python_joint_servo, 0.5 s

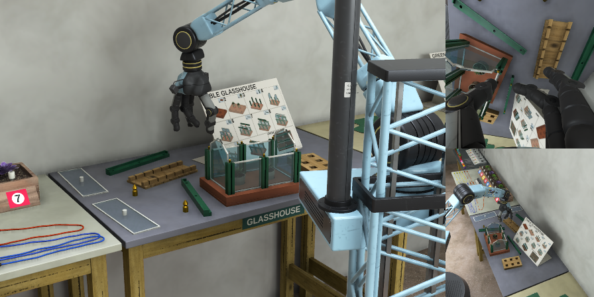R joints -21 39 27 85 -24 60 13, 665 446 204, 7 -5 -100, 76 66 2, 32, tips 0 -59 176, 30 57 187, 0 -3 167, -30 53 189. Torso joints 471. Base. Camera -1418 648 792, 94 -13 -31, -14 -99 -1
arm.servo_j([-0.361, 0.680, 0.463, 1.492, -0.427, 1.046, 0.235])
arm.gripper.move(0.032)
arm.move_thumb(0.000, -0.059, 0.176)
arm.move_index(0.030, 0.057, 0.187)
arm.move_middle(0.000, -0.003, 0.167)
arm.move_ring(-0.030, 0.053, 0.189)
torso.move(0.471)
base.move(0.000, 0.000, 0.000)

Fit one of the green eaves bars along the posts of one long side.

arm.servo_j([-0.427, 0.789, 0.510, 1.375, -0.515, 1.131, -0.026])
arm.gripper.move(0.031)
arm.move_index(0.030, 0.038, 0.187)
arm.move_middle(0.000, -0.003, 0.168)
arm.move_ring(-0.030, 0.034, 0.188)
